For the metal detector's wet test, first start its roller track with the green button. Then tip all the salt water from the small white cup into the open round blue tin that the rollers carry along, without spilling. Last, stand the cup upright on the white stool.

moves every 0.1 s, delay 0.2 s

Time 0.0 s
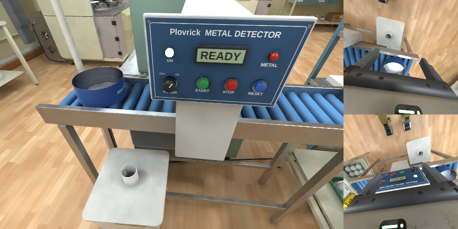C541 R508500302500600500401500512110e560465255 L418526333500600500401500512110e394486267

hold
L500503500501501501500
L499508501503502502500
L498516502508505504500
L496525504512509507500
L495534505516513509500
L495541507520516510500
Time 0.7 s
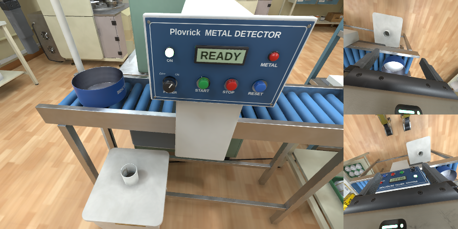C541 R508500302500600500401500512110e559465255 L417531334495600508402494517110e391487265

L497544507521519510500
L499543505520520509500
L502543504517520508500
L504542502514520508500
L506542501513519508500
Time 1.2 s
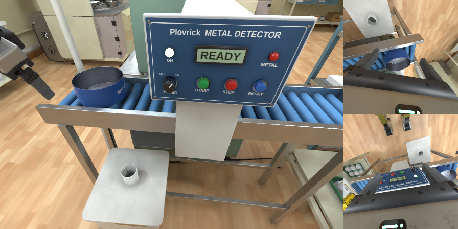C541 R508500302500600500401500512110e560465255 L416554337488588546415467541110e378502256

L508542500512518508500
L509543500510518510500
L510543499510518511500e497552490
L509542499509517512500e500549489
L507541499509516514500e503543489
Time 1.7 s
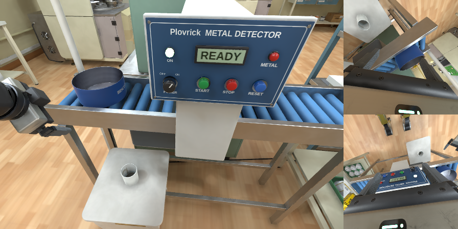C541 R508500302500600500401500512110e560465255 L420577337495574567441444558110e370529251

L508541501509516516500e506540492
L508543500508515518500
L508541500508515521500
L508540499508516523500
L509539499509517525500
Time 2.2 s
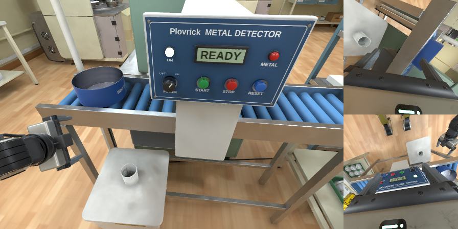C541 R508500302500600500401500512110e559465255 L425600337498561579479422559110e372553246

L510538498509517526500
L512536498509518528500
L514533498510519529500
L516530498510519530500
L516529497510520531500
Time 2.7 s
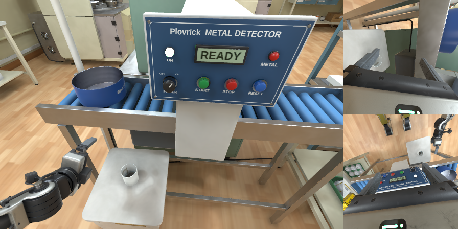C541 R508500302500600500401500512110e559465255 L430621336499546589538418543110e380571241

L517528497511521531500
L518527496511522531500
L518527495511522532500
L517527495511522533500
L515526494510521530500
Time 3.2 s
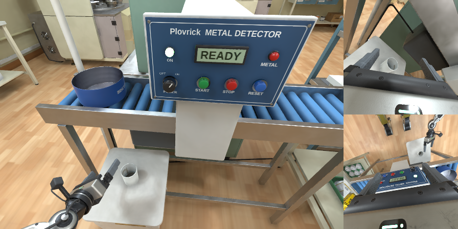C541 R508500302500600500401500512110e559465255 L440637334514530594588452502110e388582239

L511522495508518524500
L507516497505513517500
L504510498503507511500
L502505499502504505500
hold
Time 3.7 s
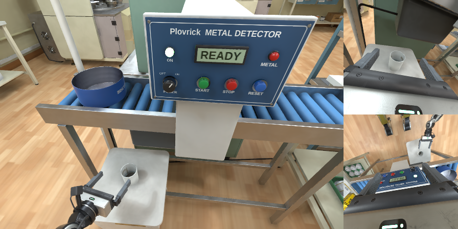C541 R508500302500600500401500512110e559465255 L446649332532526591595497468110e392586243

L499500500500500500500
hold
hold
R500503500 L500502500
R500510500e500509500 L500509500e499508502
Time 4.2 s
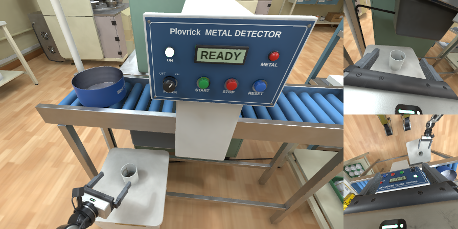C541 R508500302500600500401500512110e559465255 L446650331533526591594500466110e392586244

R500518500e500518500 L500518501e499517502
R500522500e500522500 L500523501e500522501
R500522500e501521500 L500522500e501522500
R500519500e500520500 L500519500e499520500
R500512500e498515500 L500512500e498514499
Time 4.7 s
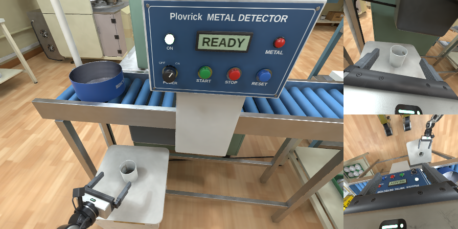C541 R508501302500600500401500512110e560464255 L446651331533526591594500466110e392585244

L500504500
hold
hold
hold
hold
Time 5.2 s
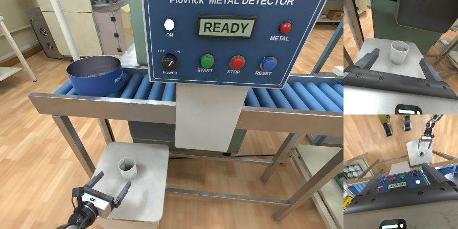C541 R508500302500600500401500512110e559465255 L446650331533526591594500466110e392586244

L502505506
L504510512
L506516519
L508521524
L510523527
L510521529
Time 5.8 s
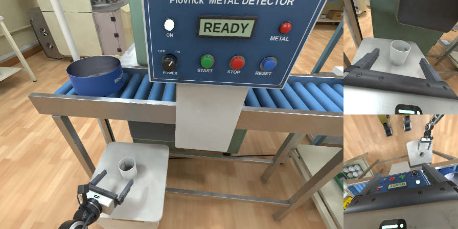C541 R508500302500600500401500512110e560465255 L448654336533525591594500466110e396589248

L510516531
L510510531
L509505526
L506503519499500501460
L503502509499500501460
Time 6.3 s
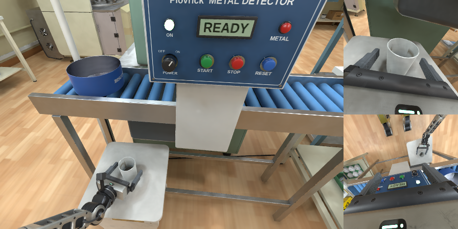C541 R508500302500600500401500512110e560465255 L453663352533525591594500466110e411595262

L501500503500500500460
L499500500500499500486
hold
L500500500500500500500
L500499500
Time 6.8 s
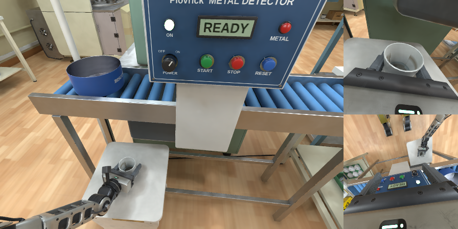C541 R508500302500600500401500512110e560465255 L455664358532526591594500466068e415595266

L500495499
L499488499
L496479499
L493470498500499500500
L488463495500498500500
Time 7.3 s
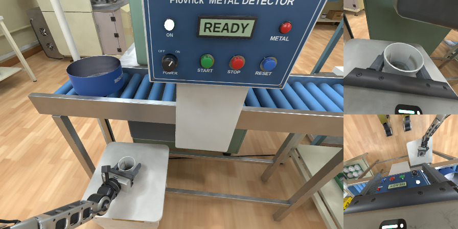C541 R508500302500600500401500512110e560465255 L455662357532526591594500466068e413595264

L484459494501497500500
L482458494501497500500
R500501500500500500497 L482459494501496500500
R502502501501498502500 L481459494501495500500e473479490
R506504502503497503493 L479458494501494500500
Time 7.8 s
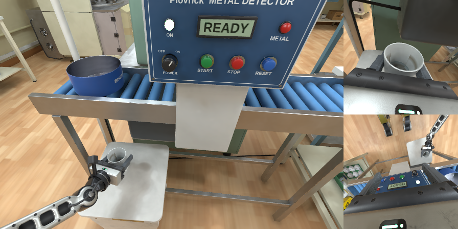C541 R508500302500600500401500512110e560465255 L448643355528526592596500471068e399590252

R511507503505495506500 L476451493500493500500
R514509503506492508486e537506498 L473444493500492500500
R519514505509489511500e550515502 L473439494500491500500
R522518507513487512481e557521499 L475437496500491500500
R522520508515487512500e555522492 L478435499500491500500
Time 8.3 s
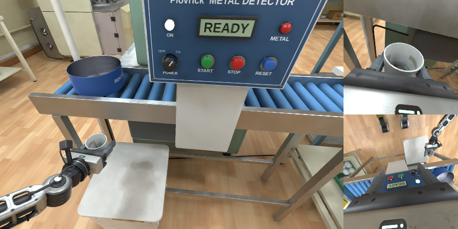C541 R513503303491599506400491503086e570467254 L435617351517526595598500482068e382574249

R520521507517489510478 L481433503501491500500
R516523507519492508500 L485435509500492500500
R511524507520494506476 L490437514500494500500
R504525506519498503500e525518491 L494442521500496499500
R498525506518501502480e515512495 L498448527500497499500
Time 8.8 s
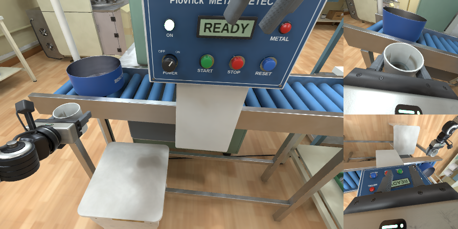C541 R523515307469590531406475477045e598478249 L424582351502527596600501498068e372548251

R492523505515503502500e505503497 L501455537
R489520504512504502500e497498501 L504461545
R488517504509505502500e492496505 L508470554501499500500
R487516503506504502500e492497510 L512479561
R487515502504503503500e493500515 L515487563501498500500
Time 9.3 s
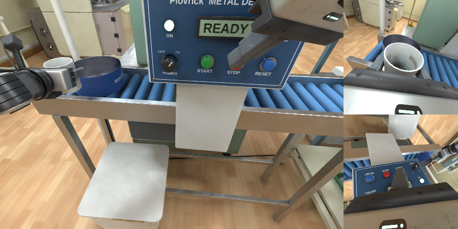C541 R522528310466575557406480471000e605483247 L424555368497527596600500503068e377553264

R486513502503502504500e492500514 L516492561501497501500
R488510502502502504500 L516497552501496501500
R492508501501501503500 L514500542500496500500
R495505501 L511501531500497500500
R497503501500500501500 L509501522
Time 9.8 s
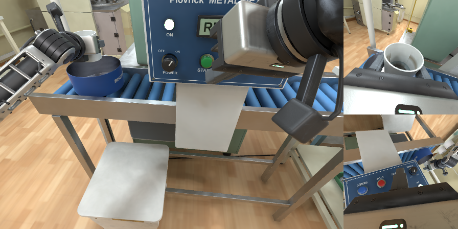C541 R514535312466568565406476475000e600482253 L432548400493526596600500507068e400560291

R498501500 L504502511
L501502503500499500500
hold
hold
hold
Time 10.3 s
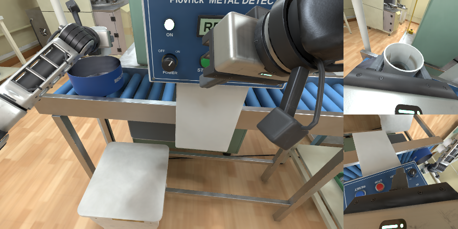C541 R513536312464567565407475475000e599482254 L436548411490526596599500510068e409558298

hold
R502500510 L502500500
R503499521 L506500501501501498500
R503500525 L510500501501501495500
R502500523 L511500500501501492500
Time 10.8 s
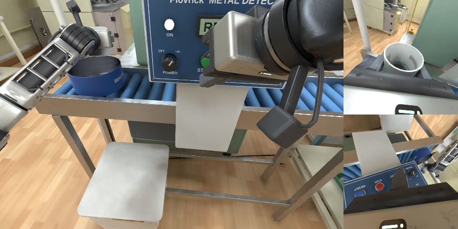C541 R513536314464567565407475475000e599482255 L436548411490526596599500510068e410558298

R502500521e497502507 L513500500501500487500
R503500519 L516501500502500483500
R502500517 L518501500502499479500
R502500515 L518501500502499475500
R501500510 L519501500501498472500
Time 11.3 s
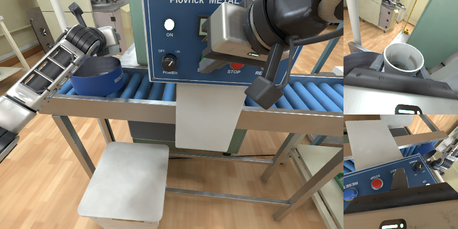C541 R515536326464567565407475475000e598485260 L443548411496525597598480509068e413561299

R501500507 L519502500501498470500
R500500502 L520503500500499468500
R499500495 L519502500499499467500
R499500485500501500500 L519501498499499466500
R500500477499500499500 L517500497498499465500e522515497
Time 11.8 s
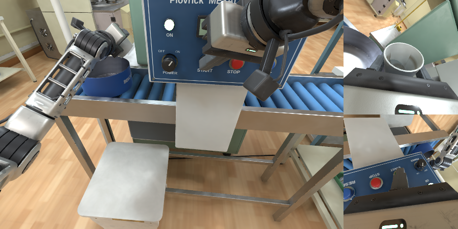C541 R515536328464568564407475475000e598485261 L453549411507523597573433511068e421567299

R502501474496500498500 L515500497496499465500
R505501474494500497540e503494488 L514499497496499465500
R505501477494500497540 L511499497495499465500
R505501479494500497540 L508499497494500465500
R504501482495500497540 L507499498493500467500
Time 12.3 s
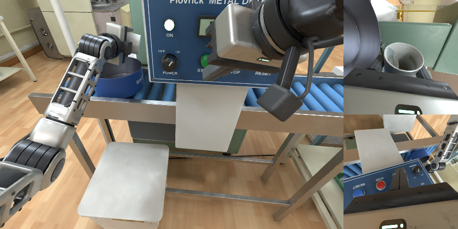C541 R516537317466572561406476477015e599483256 L462549409519520596516403517068e432575297

R504501485496500497540 L507500497493500470500
R503501487496500498529 L507500497493501475500
R503501489497500498500 L508500498494502481500e512502500
R502500492498500498500 L511499498496503488500e510500501
R501500493498500499500 L514499497498504495500e505500500
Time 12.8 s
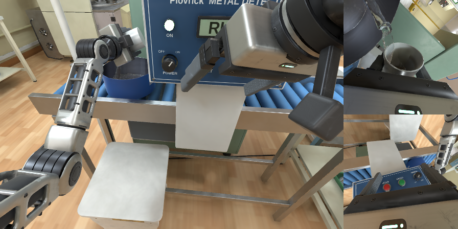C541 R518537308470578555405478479110e601483253 L466549408530518594460413529068e440578296

R501500495498500500500 L516500497501506503500e500499500
R501501496 L519500496505508511500
R501500498499500499500 L520500496510509523500
L519500495514511533500
R500500500500500500500 L509499492516510539500
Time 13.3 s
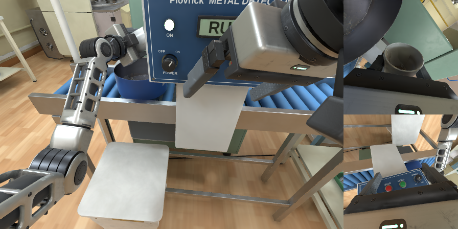C541 R519537304471581552404479479110e602483251 L474549406540517590460415534068e442578296

L497499488518509541500e470496498
L488498481518508542500
L482498475517507542500
L477497467516507542500
L474497459516507542500
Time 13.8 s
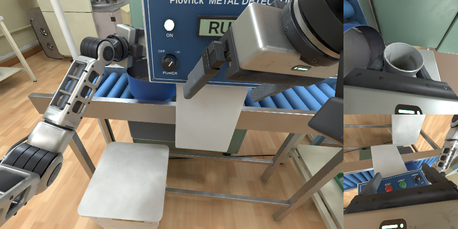C541 R519537304472581552404480479110e601482251 L476549400542520589532405506068e427575296

L473497453514506541500e447489474
L472496449513505539500e449485470
L473495446511504535500e450480466
L475495445508503529500e454475464
L479495449506502523500e462474465
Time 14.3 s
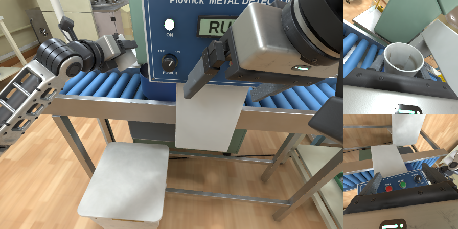C541 R519537304472581552404480479110e601483251 L462547377535524591588458477068e399569284

L484495455504501517500
L488496467503500511500
L492497479502499506500
L496498490
hold
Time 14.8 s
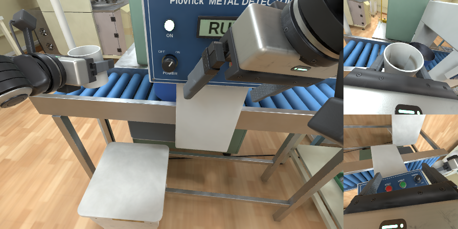C541 R519538304472581552404480479110e602483252 L452545352528526592596498471068e379557266

L500500500
L500500500
hold
L500500500
L499507500500501500500
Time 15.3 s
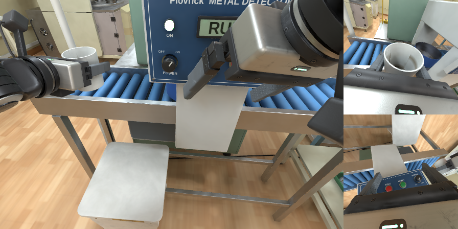C541 R519538304472581552404480479110e601483251 L451545349527526593596500472068e378555264

L499517501500502500500
L498530502500503500500
L496542501499503500500
L495553499500503500500
L494562497500502500500e501521477
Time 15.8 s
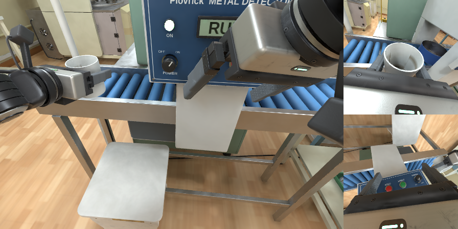C541 R519538304472581552404480479110e601483251 L451552350529526592595500470068e376555260

L496566494500501500500
L497566492501500500500
L500566493501500500500
L502567495501500499500
L505566499
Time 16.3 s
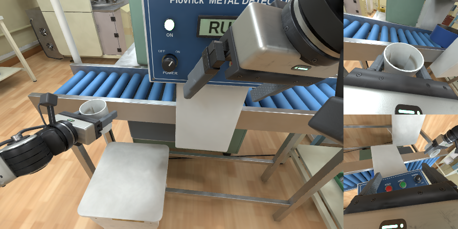C541 R519537304472581552404480479110e602482251 L448585348532525591594500467068e378567248

L507566503501501500500
L509565510
L509564515499501501500
L509560517
L507557517498501501500
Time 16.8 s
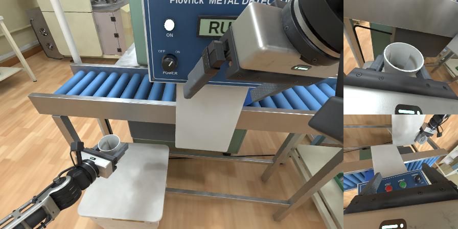C541 R519537304472581552404480479110e602482251 L451621349534523591594500466068e399593236

L506554514e552518516
L503548511e546512520
L502541506499499500500e536506519
L501533503
L500524502
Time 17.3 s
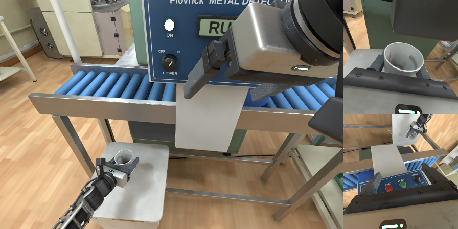C541 R519537304472581552404480479110e601482251 L455652356535525590593500464068e428605243

L500516501
L500508500
L500503500500499500540
L499501500500499500540
L499500500500500500525
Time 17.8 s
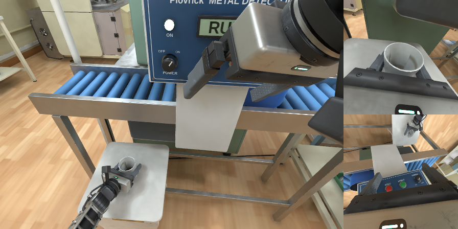C541 R519537304472581552404480479110e601482251 L455664357534526590594500465068e437606250

hold
L500500499
L497499490
L492497478
L486490465
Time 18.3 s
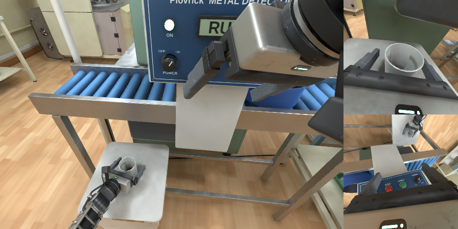C541 R519537304472581552404480479110e601482251 L455664357534526591594500465109e438606250

L484480457
L485472458500500500500
L488468466
L493477480
L498491493
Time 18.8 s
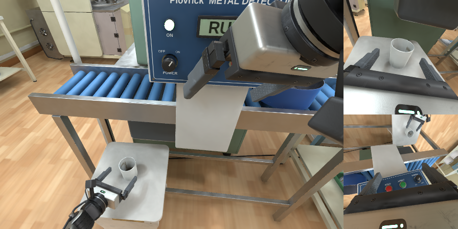C541 R519537304472581552404480479110e602483252 L448656339533527590594500465109e427605227

hold
hold
hold
hold
hold
